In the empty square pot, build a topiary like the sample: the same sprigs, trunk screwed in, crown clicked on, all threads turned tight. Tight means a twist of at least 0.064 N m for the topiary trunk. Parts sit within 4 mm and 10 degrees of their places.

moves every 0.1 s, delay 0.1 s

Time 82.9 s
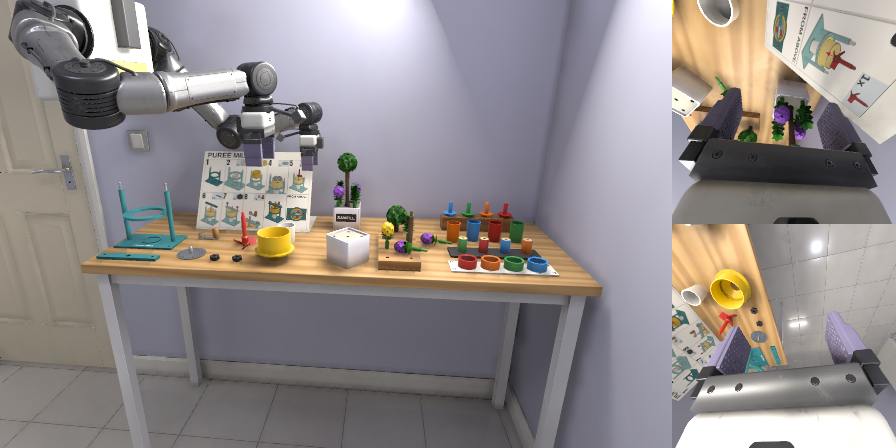C519 R456545488500600500490500401094e393505437 L478571602500600500510500599094e405543634

hold
R500498500 L500498500
R500493500e500493500 L500493500e500493500
R500486500e500485500 L500486500e500485500
R501478500e500478500 L501478500e500478500
R500474500e500476500 L500474500e501477500
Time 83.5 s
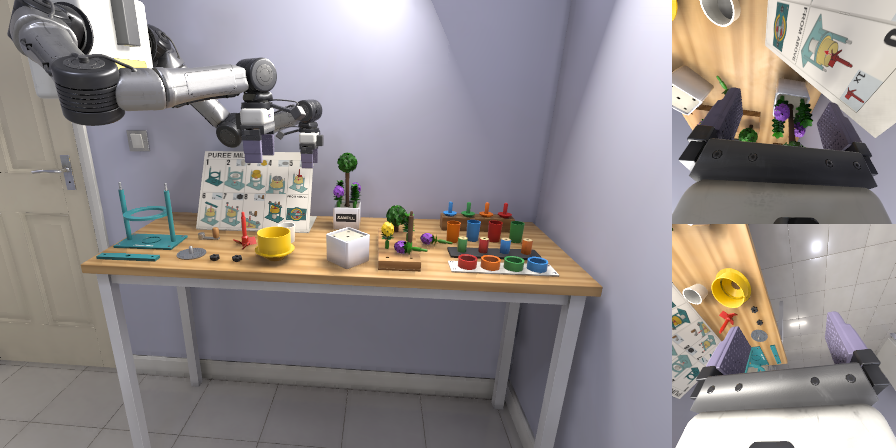C519 R456541488500600500490500401094e393500437 L478567602500600500510500599094e405538634

R500472500e501476500 L500472500e501477500
R500475500e500477500 L500475500e501478500
R500478500e500478500 L500478500e500478500
R500480500e500478500 L500480500e500478500
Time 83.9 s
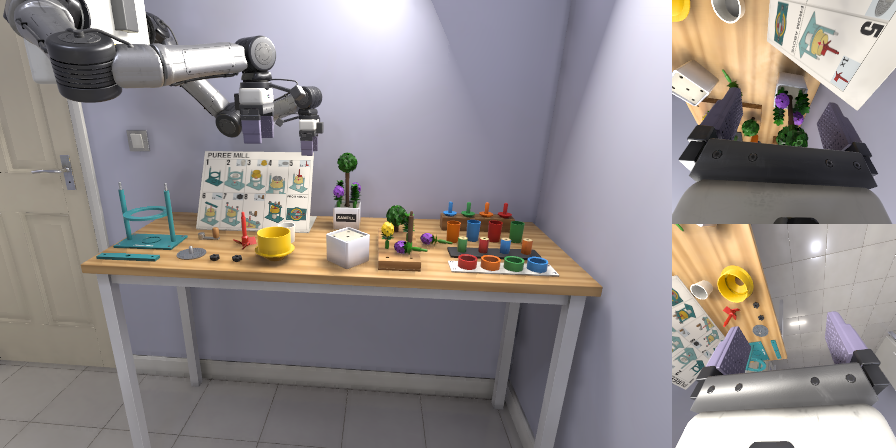C519 R456530488500600500489500401094e393491437 L478556602500600500510500599094e406529634

R500480500e500478500 L500480500e500478500
R500478500e500478500 L500478500e500478500
R500477500e500478500 L500477500e500478500
R500478500e500479500 L500478500e500478500
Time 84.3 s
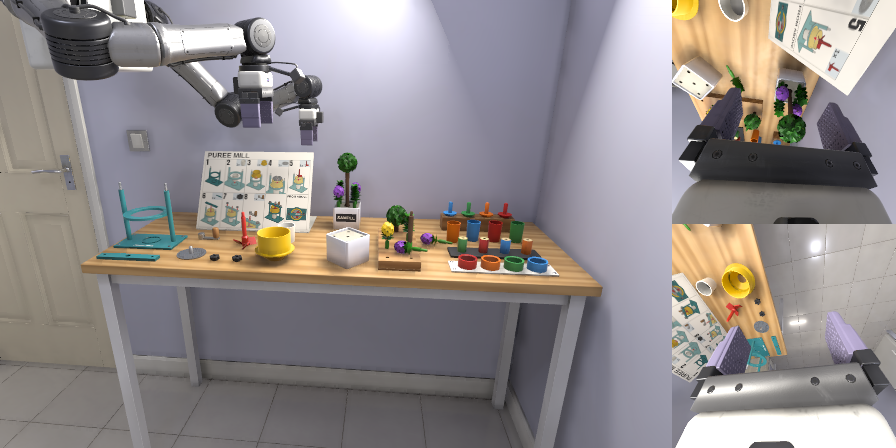C519 R456521488500600500489500401094e393482437 L478547602500600500510500599094e406520634

R500480500e500479500 L500480500e499479500
R499481500e500479500 L499481500e499479500
R500483500e499480500 L500484500e498479500
R500490500e499487501 L500490500e499485500
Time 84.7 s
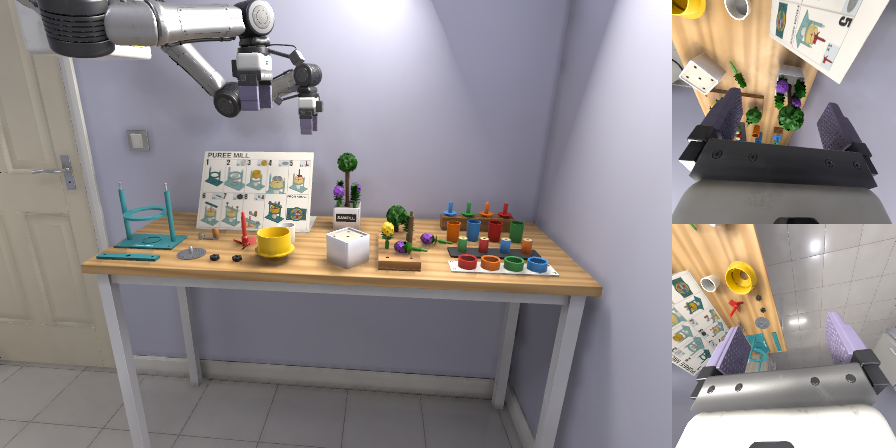C519 R456513488500600500489500401094e393473437 L478539602500600499510501599094e405511634

hold
hold
L500499500
hold
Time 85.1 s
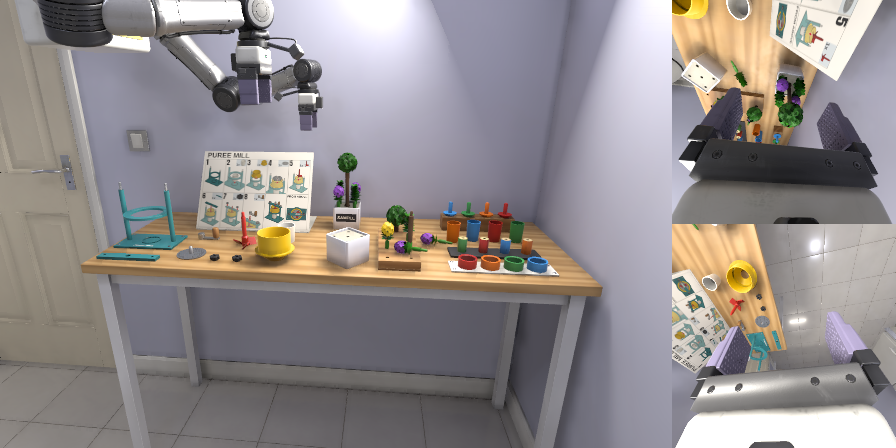C519 R456512488500600500490500401094e393472437 L478537602500600500510500599094e405510634

hold
B501500498
B504500492
B509500483
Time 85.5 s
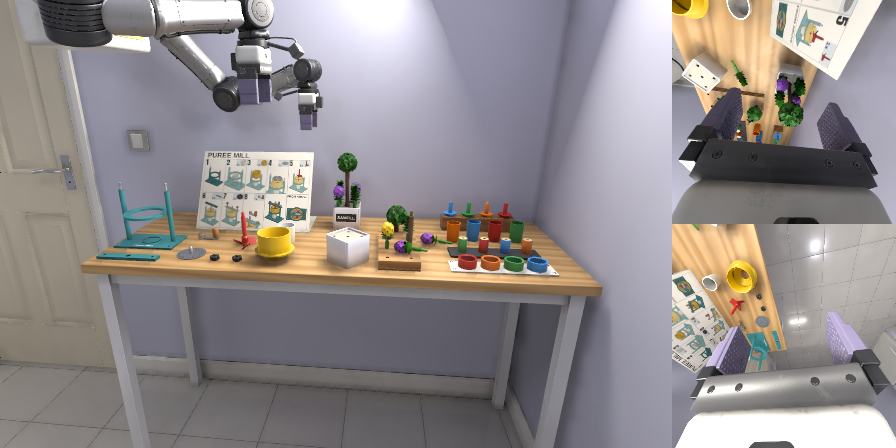C519 R456512487500600500489500401094e392472436 L478537601500600500511500599094e406510634

B515500473
B521501463
B527501454
B532502445
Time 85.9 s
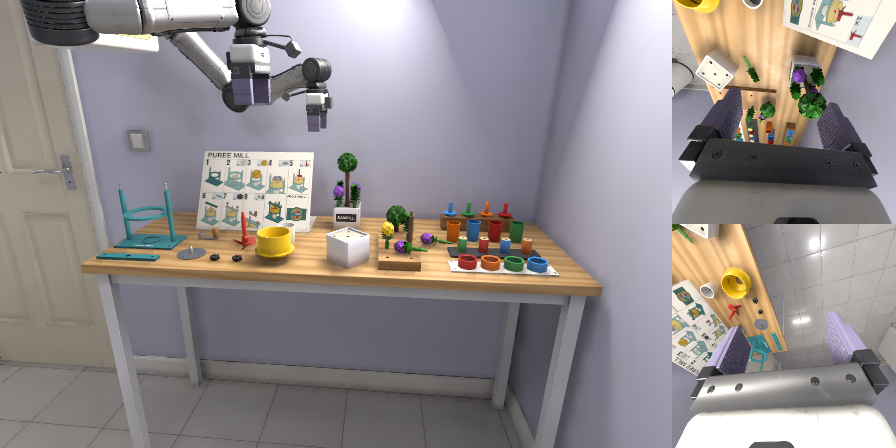C519 R456512474500600500479500402094e388472430 L489537585500600500521500598094e421510625

B536504438
B540506431
B544508425
B547512420
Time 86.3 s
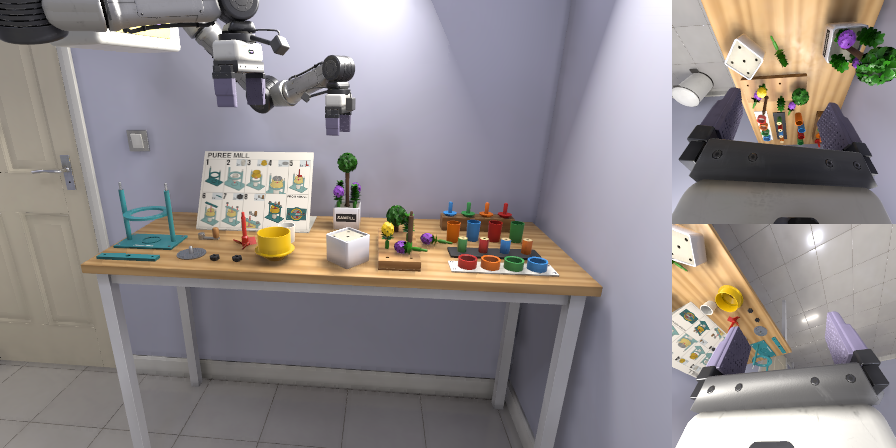C519 R454511451500600500461500408094e378472421 L507537554500600500539500592094e448510607

B549515417
R500500501 B550518415
B549522414
B548525413
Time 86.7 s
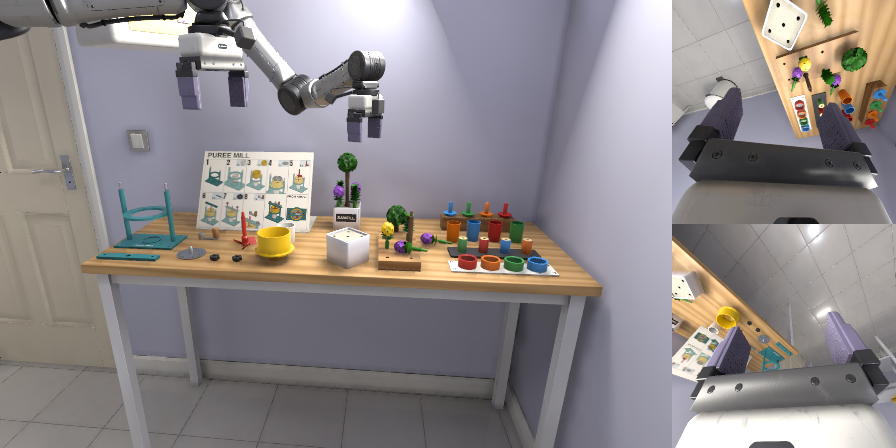C519 R447511428500600500440500420094e366472417 L523537515500600500560500580094e478510581

B546527415
B542529417
B538530421
B534529425
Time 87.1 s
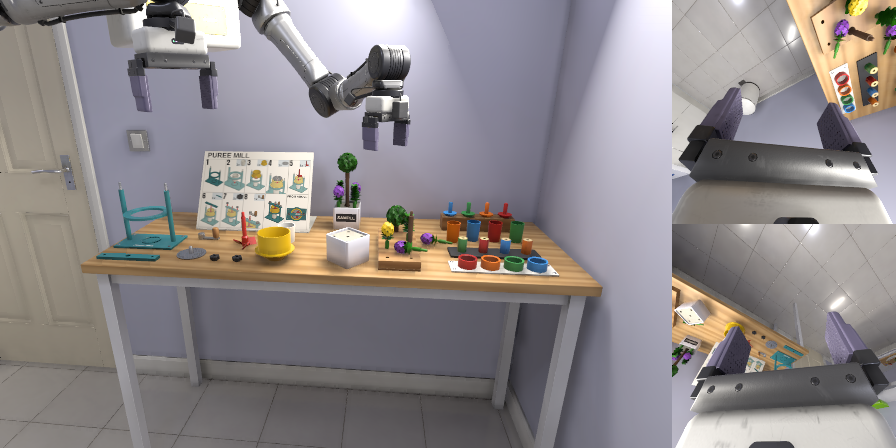C519 R436511413500600500423500436094e354472421 L531537480500600500577500564094e502510554

B530529430
B524527437
B520524445
B516520454
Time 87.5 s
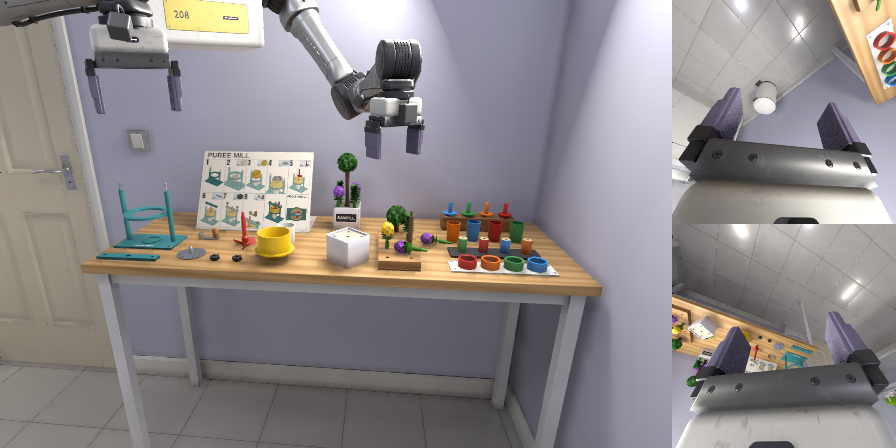C519 R425511407500600500413500451094e346472429 L530537455500600500587500549094e515510533

B512517462
B508513472
B505509482
hold
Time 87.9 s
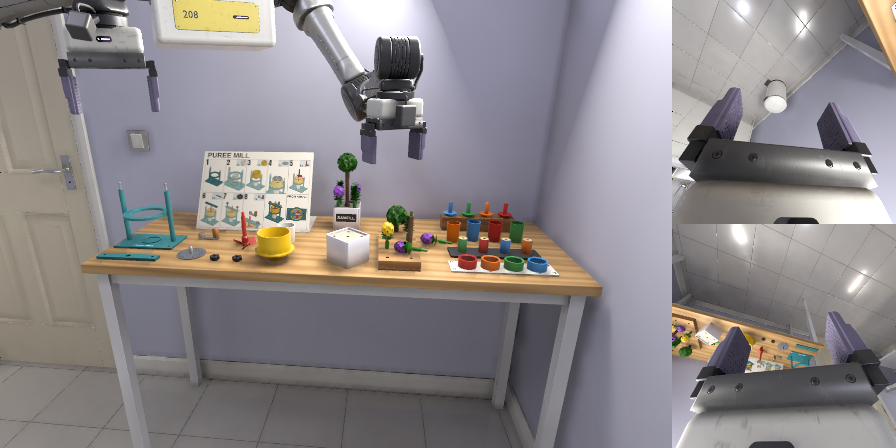C519 R419511405500600500409500459094e343472435 L528537444500600500591500541094e520510523

hold
hold
hold
hold
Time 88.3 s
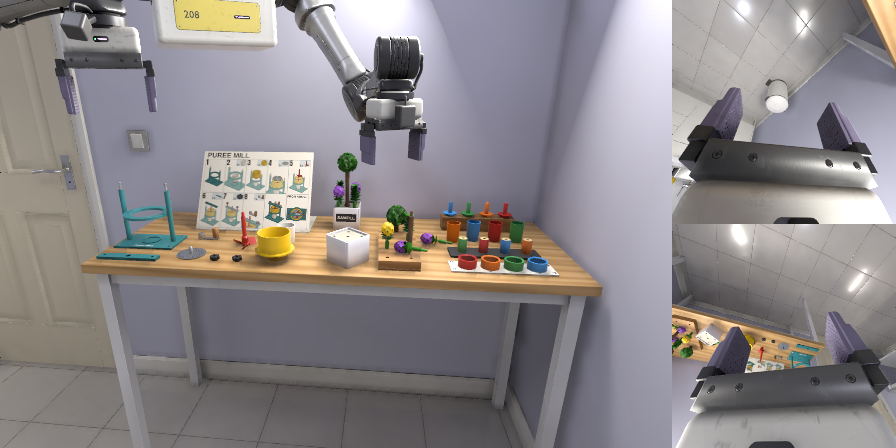C519 R418511405500600500409500459094e343472435 L528537444500600500591500541094e520510523

L503508511500499499460
L506518523501497498460
L510530538502493497460
L512536545502490495460
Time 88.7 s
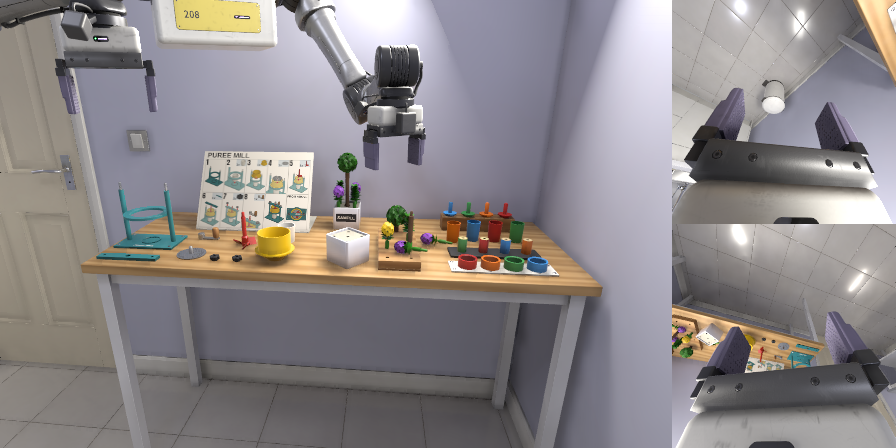C519 R418511405500600500409500459094e343472435 L530544452502600501589498545080e521514531

L513541552502488494466
L513543555502488494500
L513542557502488495500
L512542558503489495500
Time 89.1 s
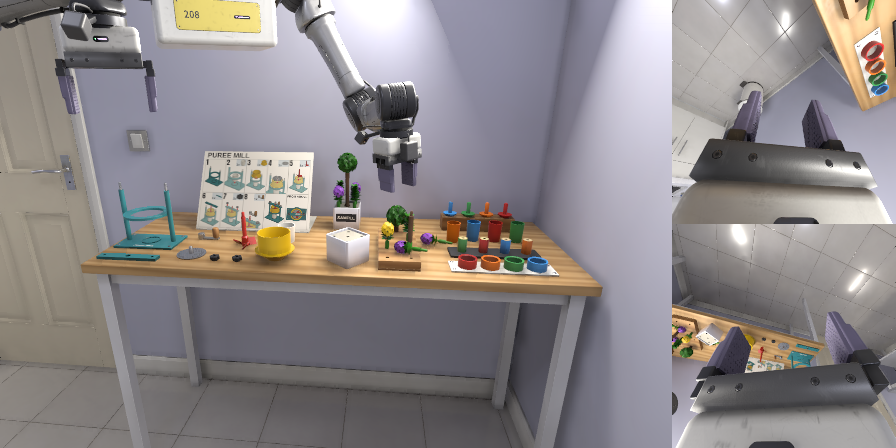C519 R418511405500600500409500459094e343472435 L537561474510599504580490559046e521520552

L510542558503490495500
L509542558502490495500
L508541558502489494500
L508541558502489494500
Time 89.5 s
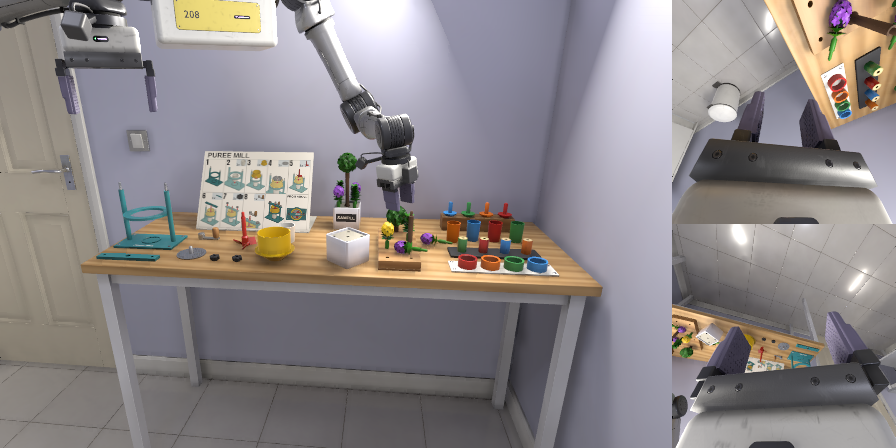C519 R418511405500600500409500459094e343472435 L542578497516598509569482570046e518523572

L507542556502489495500
L506542554502490495500
L505538544502492496500
L505532531501495497500
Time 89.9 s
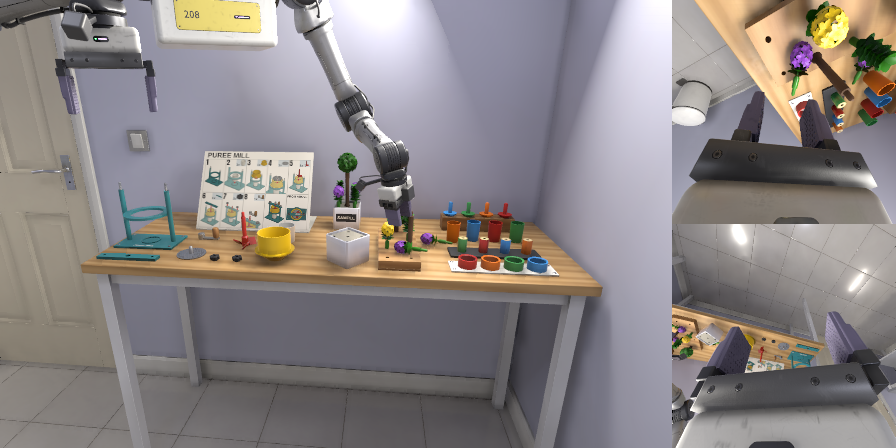C519 R418511406500600500409500459094e343472435 L545595519521597515557476578046e513523586

L505524516501497498500
L503517508
L502511502
L502506501
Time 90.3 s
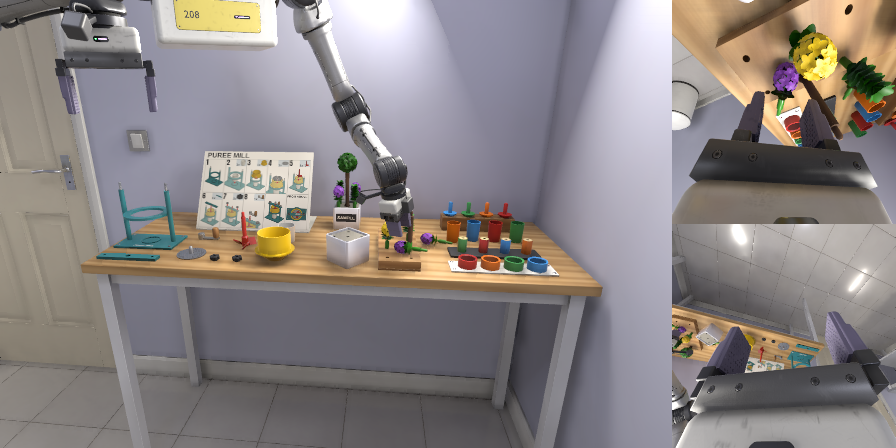C519 R418511405500600500409500459094e343472435 L547602524522596516555474580046e512523586

hold
L500501500
hold
hold
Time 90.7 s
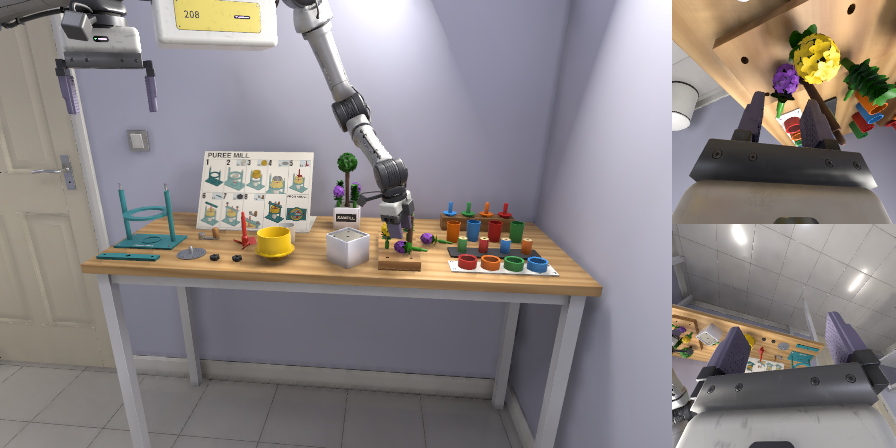C519 R418511405500600500409500459094e343472435 L547603524522596516555474580046e512523586

L501510502
L502521504
L503526505
L504524504
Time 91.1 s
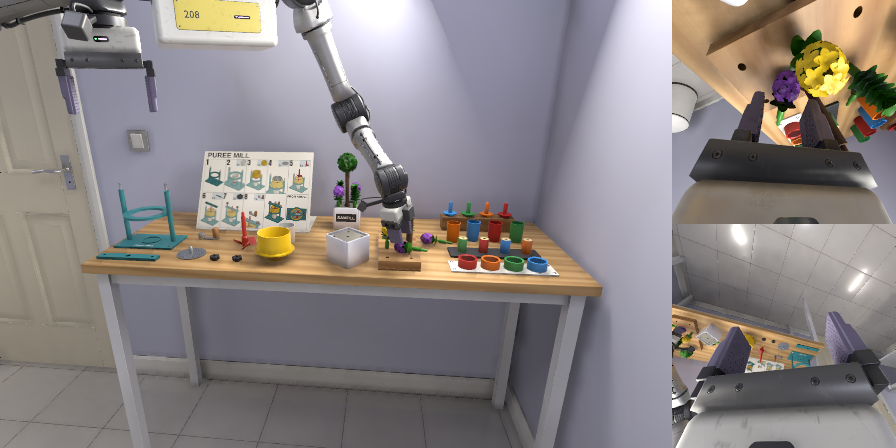C519 R418511405500600500409500459094e343472435 L548610525522596516555474580046e511524583

L504519503499500500500
L502513502499500500483
L501508502
L501505501
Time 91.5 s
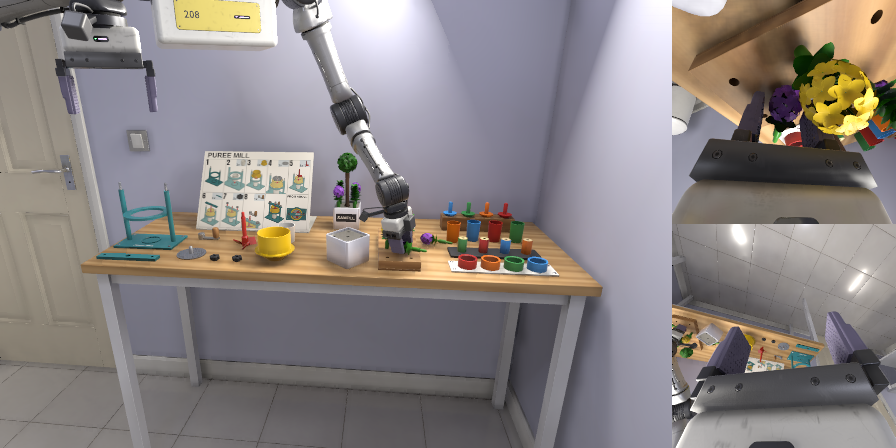C519 R418511405500600500409500459094e343472435 L549616526522596516555475580046e511525580

hold
hold
hold
hold
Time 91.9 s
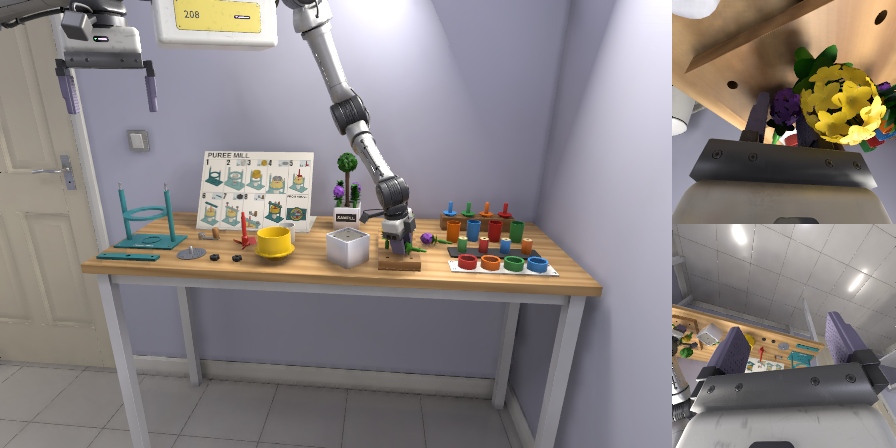C519 R418511405500600500409500459094e343472435 L549617526522596515555475580033e511525579

hold
hold
L500487499501500500500
L498474495502502499500
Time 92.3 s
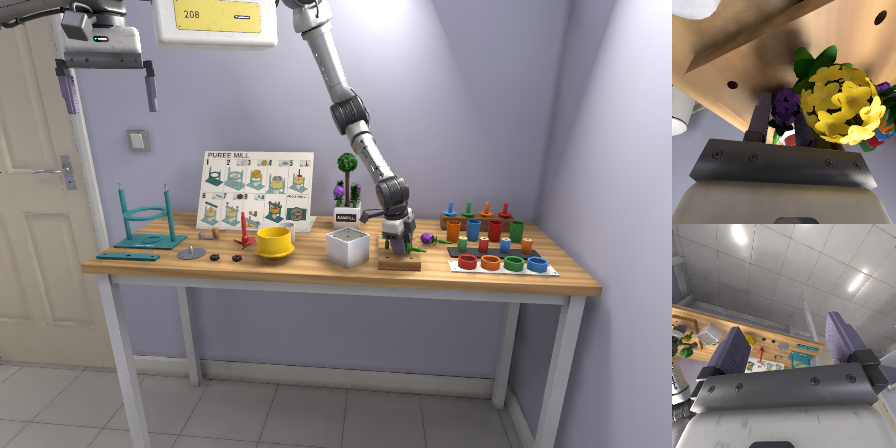C519 R418511405500600500409500459094e343472435 L549615526522596516555474580031e511525580

L495470486505510496500
L489474477510518493500
L485478471514525490500
L484480470516530489500
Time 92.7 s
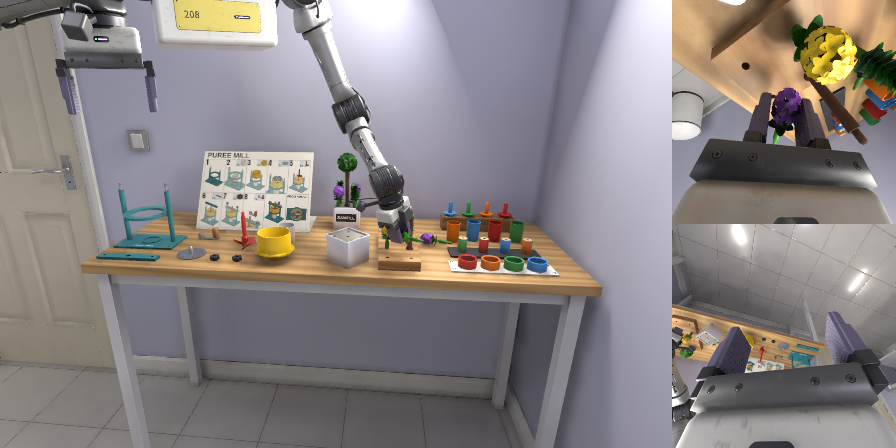C519 R418511405500600500409500459094e343472435 L545604518535591521567460562031e512524579

L484483472518531488500e507500479
L484484472518531488500
L483484474519531488500
L481484476519532488500
